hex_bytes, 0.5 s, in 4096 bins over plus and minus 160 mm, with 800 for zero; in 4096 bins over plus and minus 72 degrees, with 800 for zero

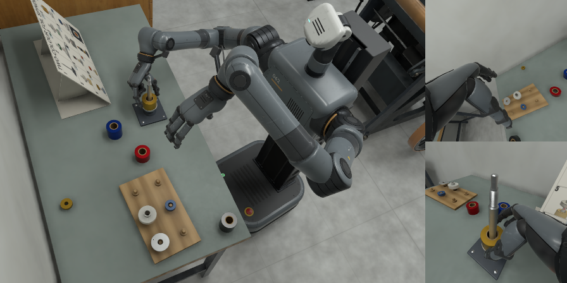R -82 1188 856, 37 85 -37, -76 5 -65, 43, tips 16 5 124, 27 86 125, 6 44 66, -13 42 59. L 57 823 520, 0 100 0, 83 0 56, 96, tips 17 13 122, 29 -106 123, 6 -107 125, -18 -107 121. Base. Camera 2058, 12 86 50, 99 -14 0

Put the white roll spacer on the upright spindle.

8977F17208008008007AF80D8178008008008008007FC84A8037F1836800800800800800800000800800800800800800800800800800800800800800800
